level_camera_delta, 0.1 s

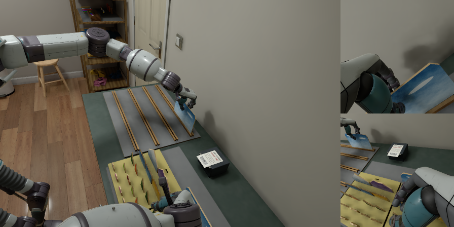R 30 652 344, -56 76 33, 77 34 53, 19, tips 21 38 153, 30 78 154, 6 78 154. L 169 746 1016, 1 98 20, -91 9 -41, 21, tips 21 -37 153, 29 -79 155, 6 -78 154. Base. Camera 881, 6 62 78, 100 -9 0

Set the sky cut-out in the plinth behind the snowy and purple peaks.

R500500500500500500499t500500501i500500500m500500501 L500500500500500500494t500497501i500505500m500504500 B500500500
